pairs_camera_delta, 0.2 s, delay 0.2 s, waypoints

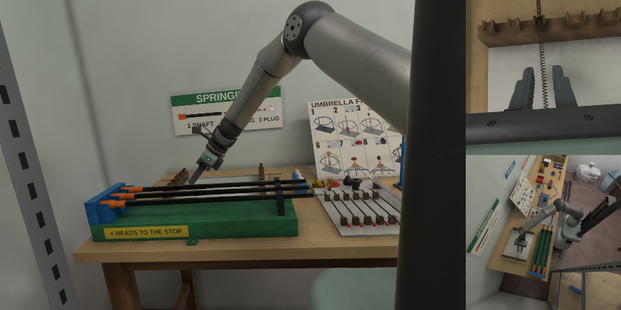R -132 82 812, -58 78 25, 10 -23 97, 21. Camera 289, -9 -97 -22

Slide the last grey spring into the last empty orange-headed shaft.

position x=+0 y=+0 z=+0 rotation rx=+0.1 ry=+0.0 rz=+0.5 grip=-21
